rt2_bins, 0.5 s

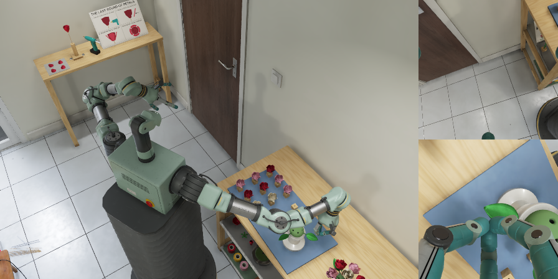R 330 -698 178, -22 6 -97, 2 100 6, 0, tips 0 -7 146, 8 5 147, -7 5 147. L 420 221 493, 64 -32 -69, -33 -94 13, 142, tips 0 82 147, 71 -41 147, -71 -41 147. Base. Camera -583 -760 1708, 54 39 -74, 56 -83 -4

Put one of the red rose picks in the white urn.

0 134 210 161 155 107 66 143 128 106 128 147 138 128 108 139 128 128 128 128 128 128 128 0 128 128 128 128 128 128 128 128 128 128 128 128
